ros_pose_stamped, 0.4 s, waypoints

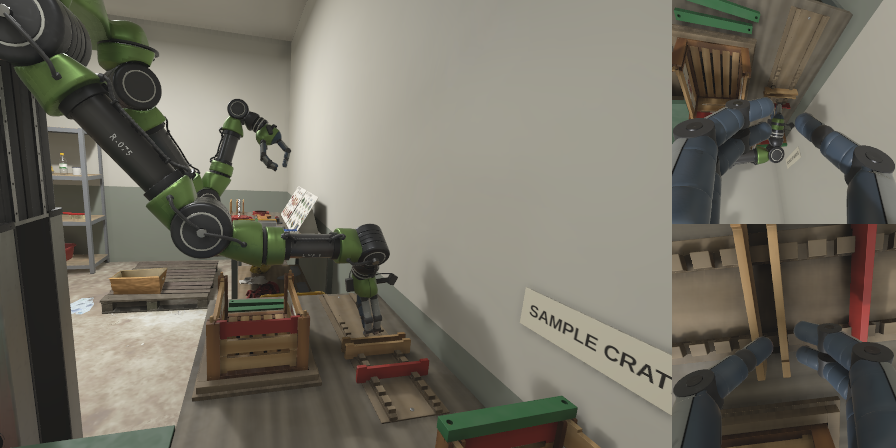R 689 -131 87, 15 -6 -99, -1 -100 6, 18, tips 0 -18 146, 12 17 147, -12 17 147. L 501 336 470, 32 -43 -85, 95 22 24, 18, tips 0 18 145, 12 -17 146, -12 -17 146. Base. Camera 393 -850 490, 26 95 -18, 97 -25 6
right_pose: {position: {x: 0.6891, y: -0.1309, z: 0.0873}, orientation: {x: 0.997, y: -0.003, z: 0.074, w: 0.032}}
right_gripper: {position: 0.0179}
right_thumb: {thumb_x: 0.0000, thumb_y: -0.0180, thumb_z: 0.1456}
right_index: {index_x: 0.0115, index_y: 0.0169, index_z: 0.1469}
right_middle: {middle_x: -0.0115, middle_y: 0.0171, middle_z: 0.1467}
left_pose: {position: {x: 0.5008, y: 0.3362, z: 0.4705}, orientation: {x: 0.623, y: 0.732, z: -0.063, w: 0.269}}
left_gripper: {position: 0.0179}
left_thumb: {thumb_x: 0.0000, thumb_y: 0.0180, thumb_z: 0.1454}
left_index: {index_x: 0.0115, index_y: -0.0168, index_z: 0.1464}
left_middle: {middle_x: -0.0115, middle_y: -0.0172, middle_z: 0.1464}
base: {forward: 0.0000, left: 0.0000, turn_left: 0.000}

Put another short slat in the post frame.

right_pose: {position: {x: 0.6949, y: -0.1309, z: 0.0585}, orientation: {x: 0.997, y: -0.003, z: 0.070, w: 0.029}}
right_gripper: {position: 0.0184}
right_thumb: {thumb_x: 0.0000, thumb_y: -0.0179, thumb_z: 0.1456}
right_index: {index_x: 0.0115, index_y: 0.0170, index_z: 0.1469}
right_middle: {middle_x: -0.0115, middle_y: 0.0172, middle_z: 0.1466}
left_pose: {position: {x: 0.5001, y: 0.3362, z: 0.4707}, orientation: {x: 0.623, y: 0.731, z: -0.064, w: 0.269}}
left_gripper: {position: 0.0181}
left_thumb: {thumb_x: 0.0000, thumb_y: 0.0175, thumb_z: 0.1454}
left_index: {index_x: 0.0115, index_y: -0.0165, index_z: 0.1464}
left_middle: {middle_x: -0.0115, middle_y: -0.0170, middle_z: 0.1464}
base: {forward: 0.0001, left: 0.0000, turn_left: 0.000}
